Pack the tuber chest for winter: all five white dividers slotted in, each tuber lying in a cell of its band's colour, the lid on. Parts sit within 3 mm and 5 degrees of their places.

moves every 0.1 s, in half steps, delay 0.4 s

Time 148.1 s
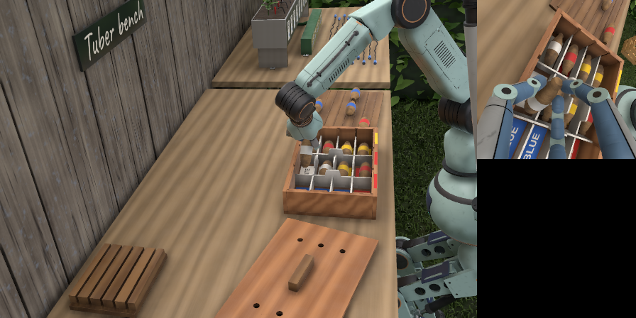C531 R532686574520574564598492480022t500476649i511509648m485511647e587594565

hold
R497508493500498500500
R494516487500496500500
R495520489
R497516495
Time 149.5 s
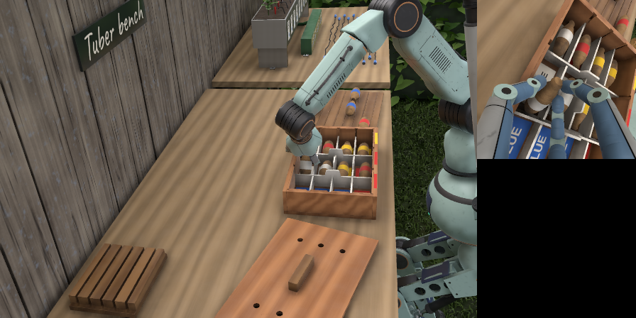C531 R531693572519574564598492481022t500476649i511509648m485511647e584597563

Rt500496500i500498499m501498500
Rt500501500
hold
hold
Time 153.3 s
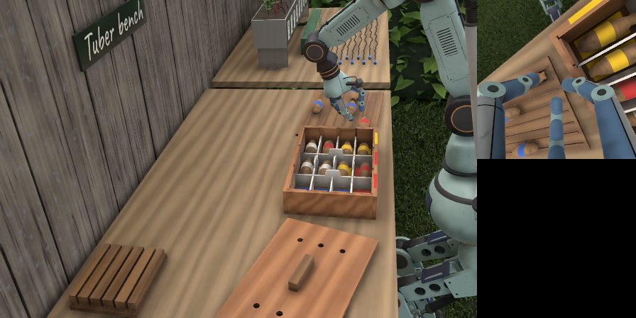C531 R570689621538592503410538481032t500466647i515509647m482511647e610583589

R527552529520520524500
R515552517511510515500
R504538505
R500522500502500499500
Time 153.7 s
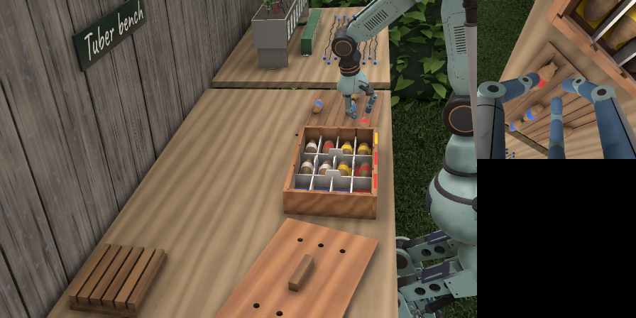C531 R576691629515597517402513512032t500466647i515509647m482511647e625578582

hold
hold
hold
R498514501499500503500
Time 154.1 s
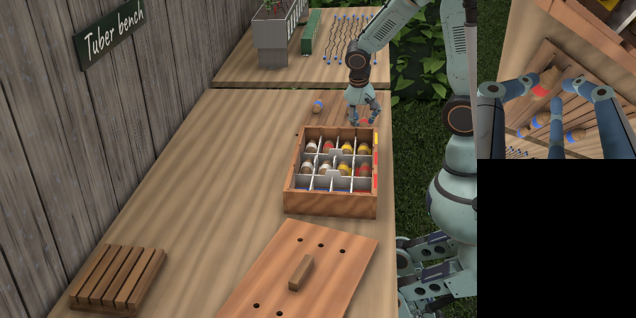C531 R579701632508597523402504520032t500466647i515509647m482511647e624578583

R499526503
R501528502
R504522500
R504514498
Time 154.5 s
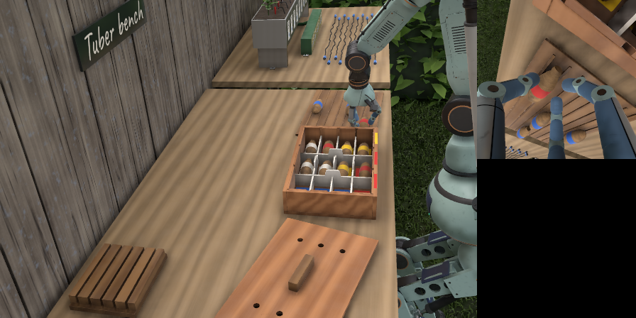C531 R579702632508597523402503520032t500466647i515509647m482511647e624578583

hold
hold
hold
Rt500509501i496497500m503498500
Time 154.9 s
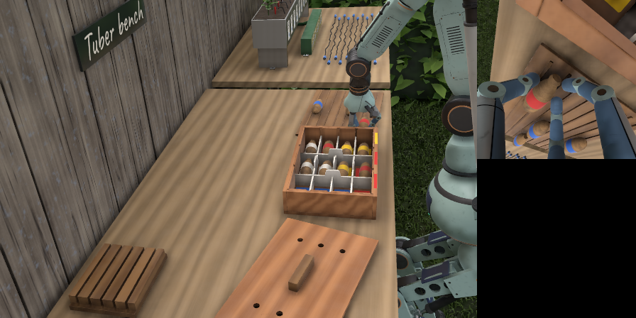C531 R579707632507597523402503520032t500466647i515509647m482511647e620579585

hold
Rt500510500
Rt500512498i496497499m503498498
Rt500514497i494495498m505496497
Rt500515495i493493496m506494496
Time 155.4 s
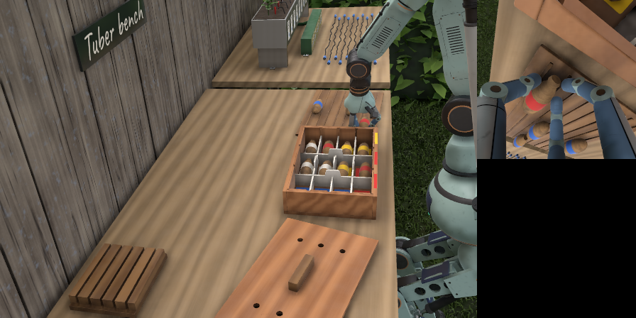C531 R579708632507597523402503520027t500470648i513508647m483510647e620579585

Rt500518493i493490495m506491496
Rt500518492i494487494m507489495
Rt500519492m506488496
hold
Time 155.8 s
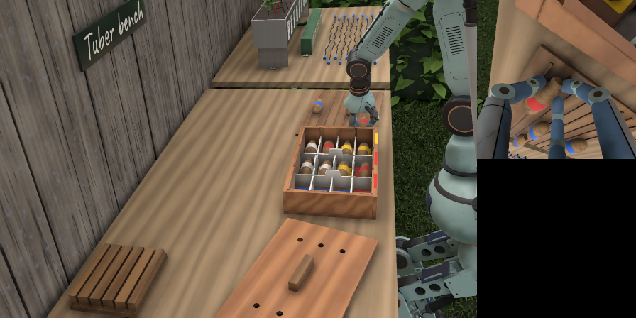C531 R579707632507597523402503520023t500475649i511509648m484511647e620579585

hold
R500484500
R499466498500498500500
R499440489502490499500
R498422477502480495500
R493432461504464489500
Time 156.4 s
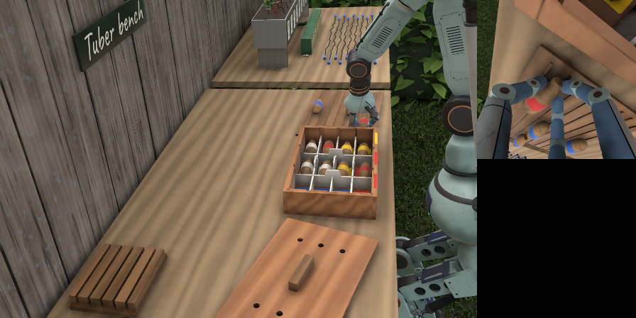C531 R579707632507597523402503520022t500476648i511509648m485511647e620579585

R490456451505450487500
R490476447504444485500
R490486445503444483500
R490492445502444481500
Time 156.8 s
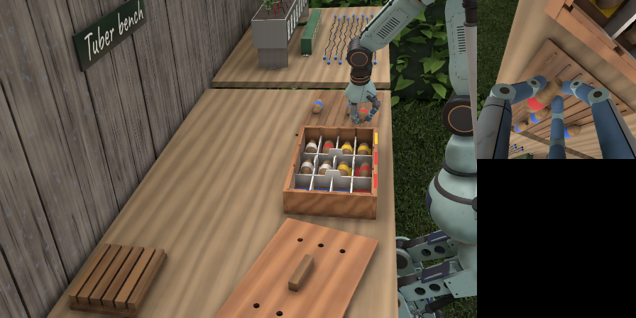C531 R579695629507597524401504512022t500476648i510509647m485511647e630577579

R490494445500444480500
R490496445497446479500
R489496443495446480500
R489496443494446478500
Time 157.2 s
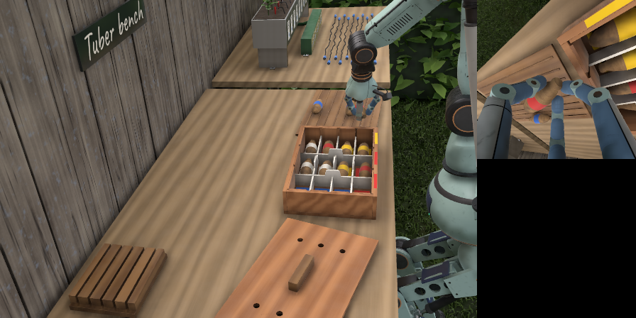C531 R576688617507595531407517468022t500476648i510509647m485511647e639576578

R490496445493446477500
R490496445492448477500
R489494443489448476500
R490494445488448475500
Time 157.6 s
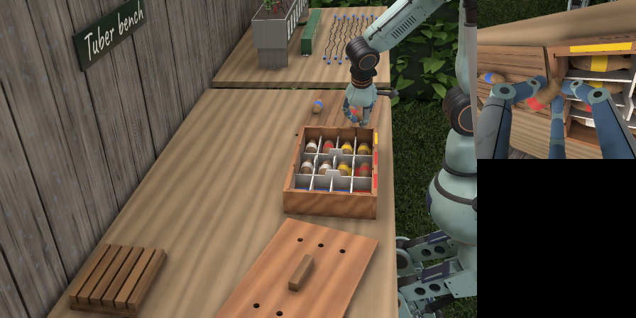C531 R574687604508594533432529432022t500476648i510509647m485511647e639576582

R488494446486448476500
R488496446485450474500
R489496443485450472500
R487496444483452473500
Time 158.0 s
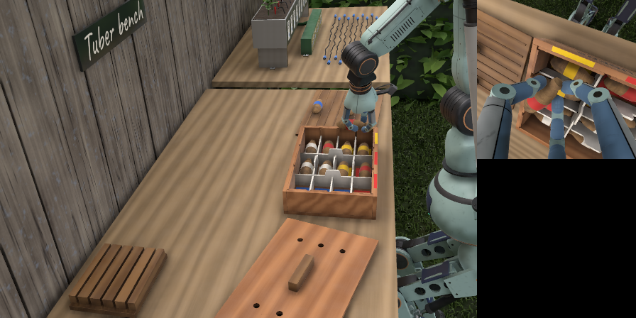C531 R572686593511594532466534412022t500476648i510509647m485511647e636576583

R488494446482454471500
R488494446481452469500
R487496444479454470500
R487496444477456471500
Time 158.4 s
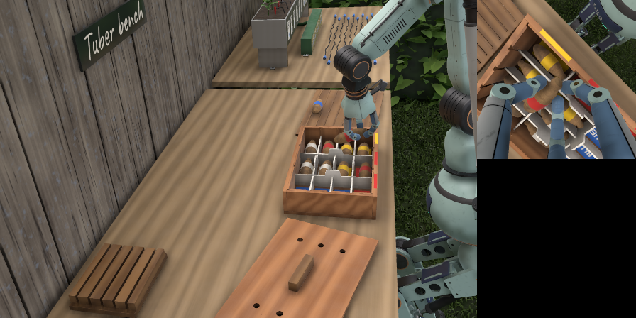C531 R570685579520594528514525404022t500476648i510509647m485511647e626578582

R487496444477456469500
R488496446476456467500
R487496444475458465500
R487498444473460466500
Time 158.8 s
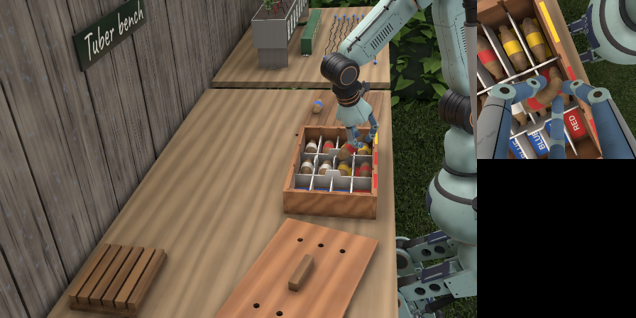C531 R567684567532592523550504414022t500476648i510509647m485511647e614580579

R488504442471462467500
R486520438476468472500
R486538438481476478500
R493542461490488487500
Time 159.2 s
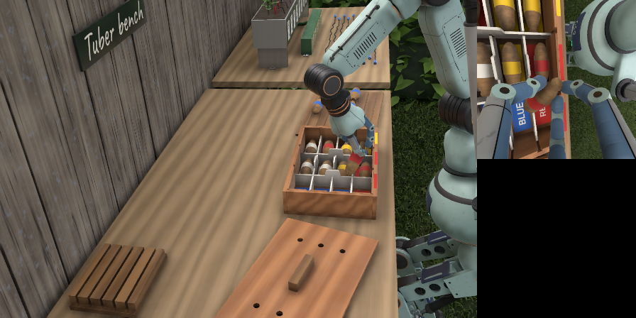C531 R565683556546586521571478433022t500476648i510509647m485511647e605584574

R498536487
R500520500
hold
hold
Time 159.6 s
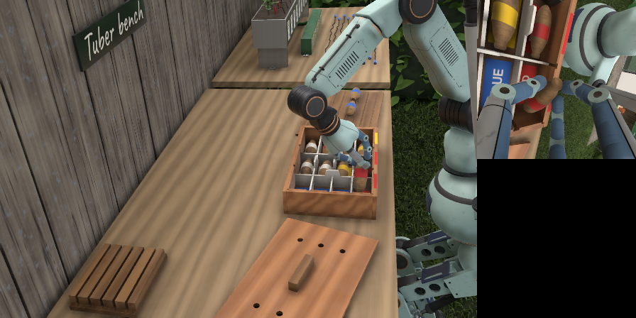C531 R563687542559578519577452458022t500476648i510509647m485511647e591591565

R501500502
R501502502
R498510501495500503500
R497520499492498506500
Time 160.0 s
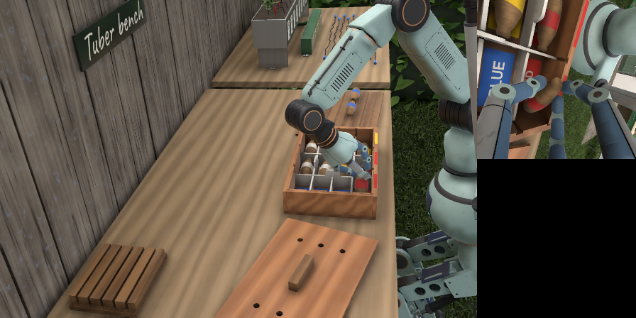C531 R563692540560578519577450460022t500476648i510509647m485511647e588594564

R499522498
R499518498498500501500
R500510500
R500502500
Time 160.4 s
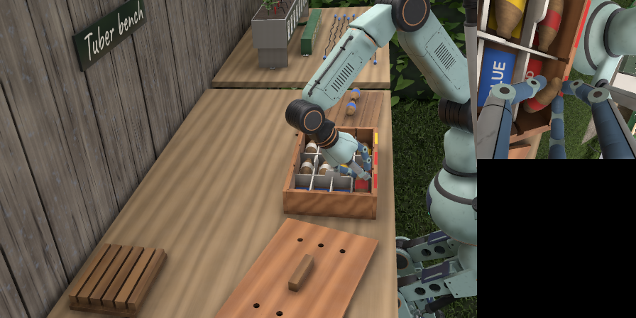C531 R562693541560578518577450460022t500476648i510509647m485511647e588594564

hold
hold
Rt500491499i502501500m498501500
Rt500494498i504502500m496502500
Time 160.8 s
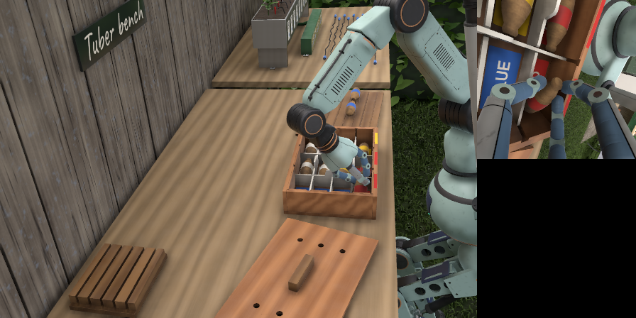C531 R562697540558580516578450462022t500476648i510509647m485511647e587594564

Rt500495498i505503500m495503500
Rt500491499i503502500m497502500
Rt500494500i501499500m500499500
Rt500497501
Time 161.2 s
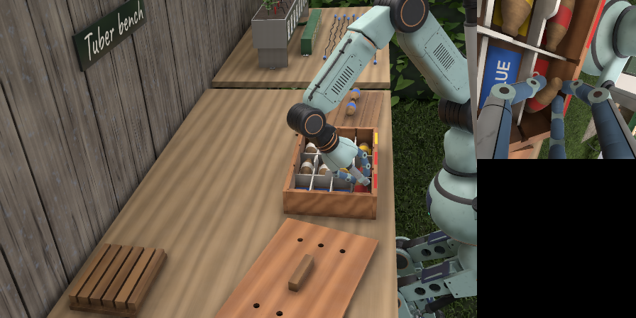C531 R562697540558580516578451462023t500474648i511509647m485510647e587594564

Rt500501501
Rt500503501
Rt500503500
Rt500501500
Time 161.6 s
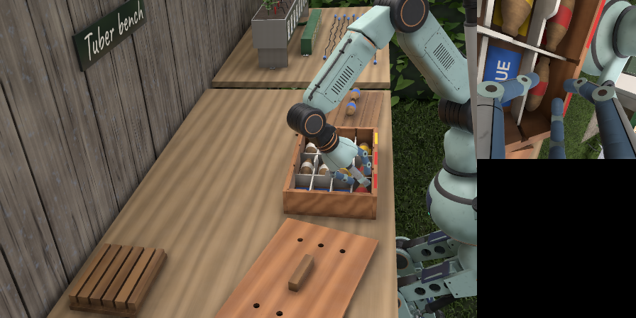C531 R562697540558580516578451462035t500464646i515511647m481512647e587594564

Rt500499500
hold
R500498500
R500484500
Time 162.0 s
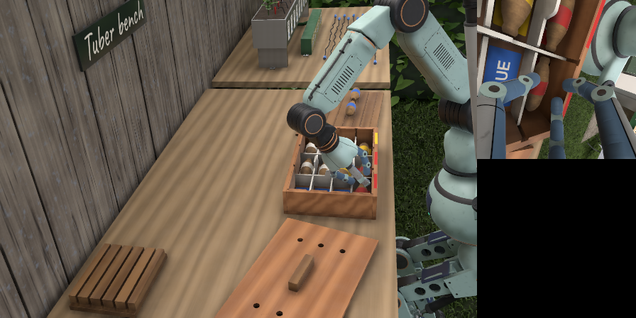C531 R562697540558580516578451462032t500467647i514509647m482511647e587594564

R501468506m500499500
R506450531501508497500i501499500
R508442558503518496500
R510460586506534493500
R512488600508548489500
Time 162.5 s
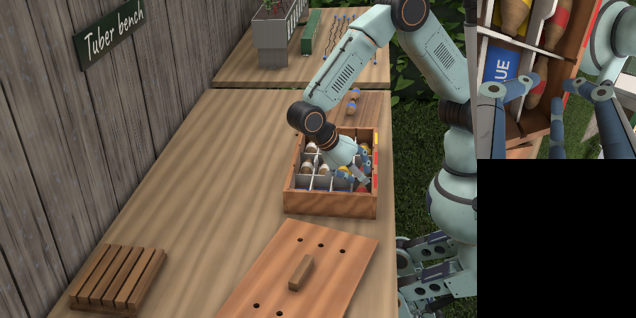C531 R562694541558580516578451462032t500466647i514509647m482511647e588594564

R512504600512554488500
R512508596515556489500
R513510593515556491500
R513510593518556491500
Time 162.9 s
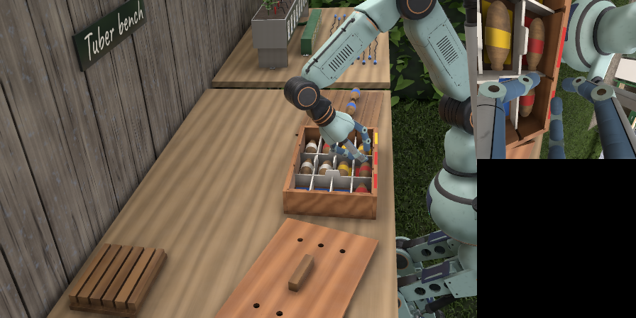C531 R564685555563577506567449446032t500466647i515508647m482510647e594589572

R513510593521556492500
R512508592521554492500
R513508593522554494500
R514508591522554496500
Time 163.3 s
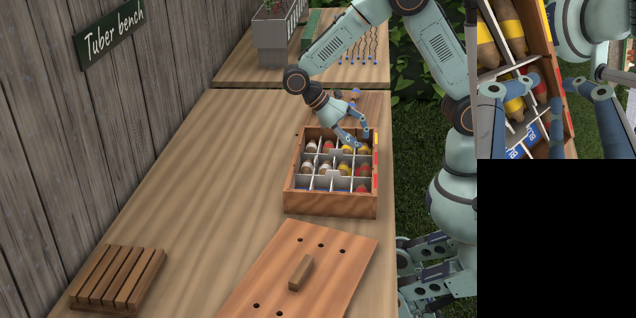C531 R567686576567573485533452419032t500466647i515508647m482510647e595589582

R514508591525554497500
R515508592527554496500
R514508591528552498500
R513508589529550500500
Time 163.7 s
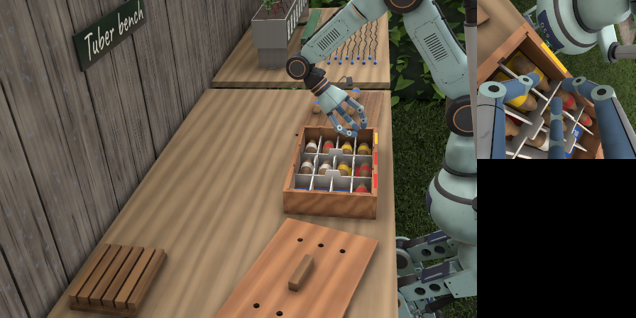C531 R570688596560573468493465407032t500466647i515508647m482510647e597589591

R514506591530550499500
R514506591531550501500
R515508588532550503500
R515508588534548502500
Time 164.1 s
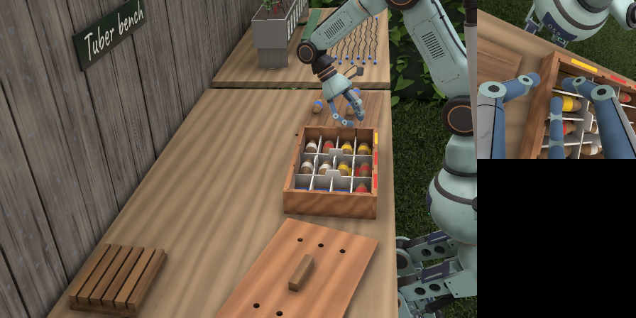C531 R573690616546579460454483413032t500466647i515508647m482510647e600589598

R513508589537548503500
R513508589537548504500
R514506586537546504500
R512506587538544506500
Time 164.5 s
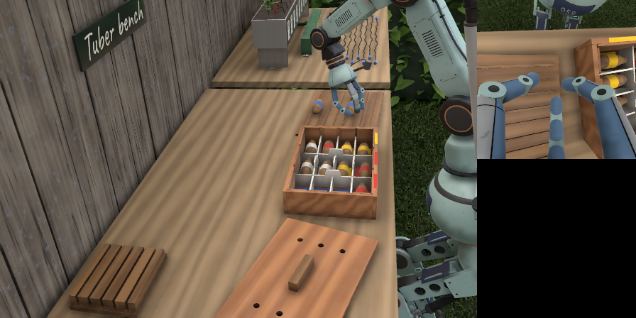C531 R575692636530589465423501436032t500466647i515508647m482510647e604588603

R512508587541544507500
R512508587541542507500
R514508591543542506500
R512510592543540506500
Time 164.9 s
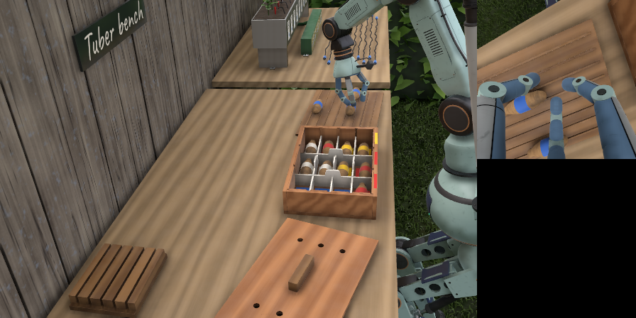C531 R578694659516598485404511474032t500466647i515508647m482510647e609587606

R512514596537532507500
R511520594528522507500
R507526567515510504500
R504528531
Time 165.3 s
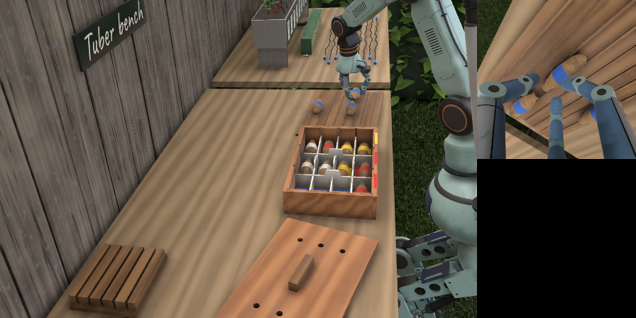C531 R581696677510599508401510505032t500466647i515508647m482510647e610587607

R500518509502500499500
R498506501502500499500
hold
hold
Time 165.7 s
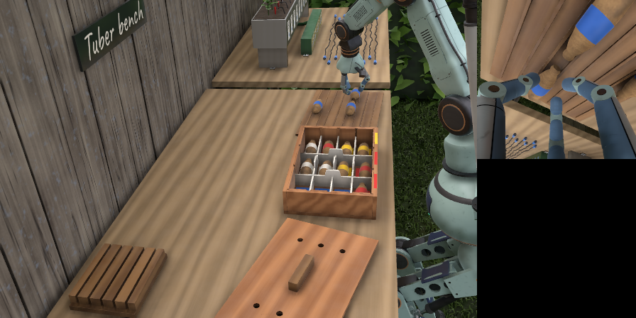C531 R583700695508597522402503521032t500466647i515508647m482510647e609591614

hold
R500500500
R501508502
R503520501501498502500
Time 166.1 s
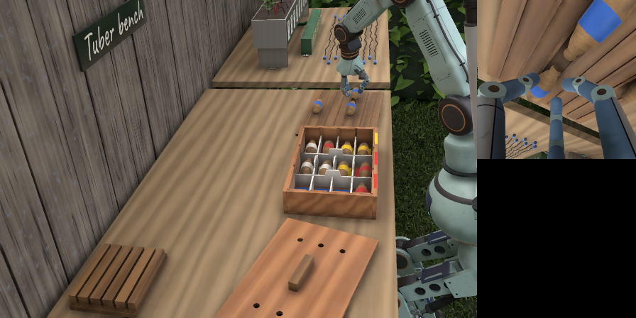C531 R583702695508597523402504521032t500466647i515508647m482510647e608592615

R504528500
R504526500501500502500
R503518501
R502508499
hold
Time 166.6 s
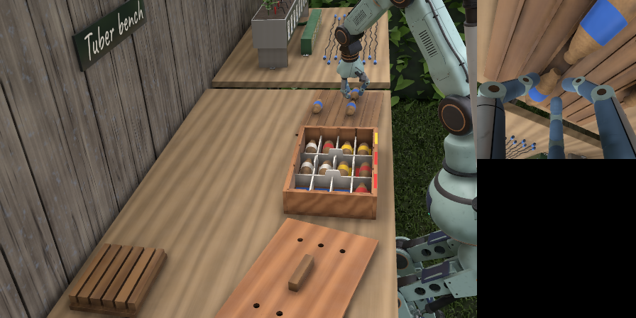C531 R584705695507597523402503520032t500466647i515508647m482510647e608592616

hold
Rt500510500i495497500m503498500
Rt500509501
Rt500510500
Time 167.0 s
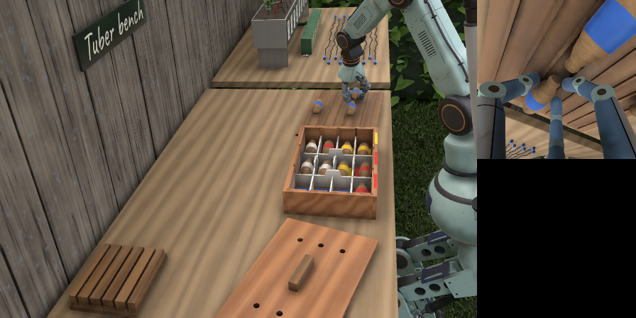C531 R584708695507597523402502520032t500466647i515508647m482510647e607593617

Rt500511498i495497498m505497498
Rt500514497i493495497m506496498
Rt500515495i492493495m508494496
Rt500517493i492490494m508492495
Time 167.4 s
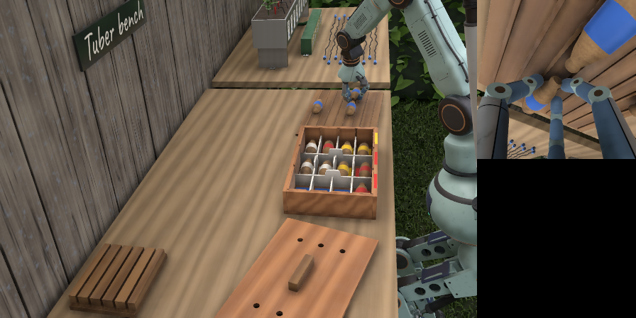C531 R584708695507597523402502520026t500471649i513508648m483510648e607593617

Rt500518492i494487494m508490495
Rt500519491m506488495
hold
hold
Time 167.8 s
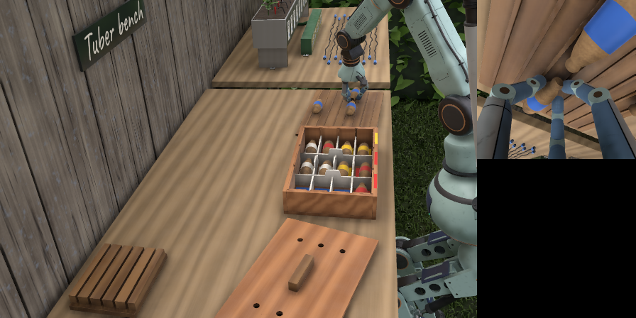C531 R584708695507597523402502520023t500475649i511510648m485511647e607593617

R498486496
R496470486
R485462454498498501500
R473460420496498500500
R467466396492500502500
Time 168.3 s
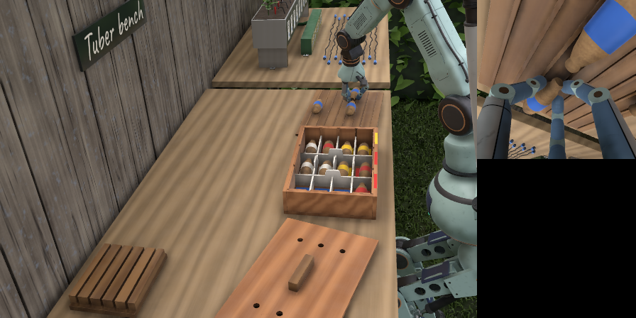C531 R584708695507597523402502520022t500476648i511509647m485511647e607593617

R463474385488500503500
R461478384488500503500
R461478384486498504500
R460476382486498502500
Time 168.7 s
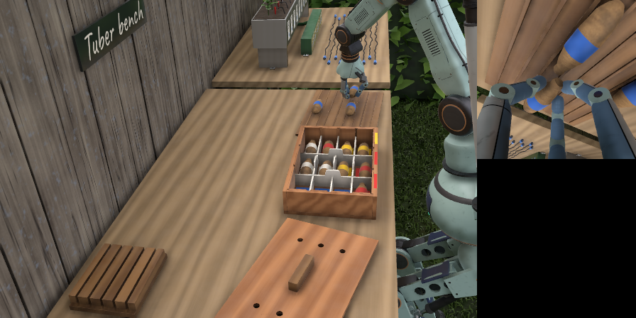C531 R581700686506597522402502519022t500476648i511509647m485511647e610588608

R460476382486500502500
R462478381485498505500
R462478381485498505500
R460478382486498502500
